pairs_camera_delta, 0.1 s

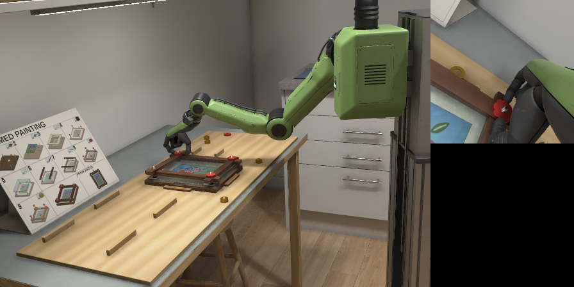R -135 43 1873, 8 94 32, -88 -8 47, 16, tips 18 25 107, 17 67 108, 6 45 64, -10 42 58. Base. Camera 648, -7 -95 -30

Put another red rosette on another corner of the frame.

position x=+0 y=+1 z=+1 rotation rx=+0.5 ry=-0.9 rz=-0.8 grip=-15 thumb thumb_x=-1 thumb_y=+2 thumb_z=-1 index index_x=+1 index_y=-4 index_z=-1 middle middle_x=+0 middle_y=+0 middle_z=+0 ring ring_x=+0 ring_y=-1 ring_z=+1 | base forward=+0 left=+0 turn_left=+0.0
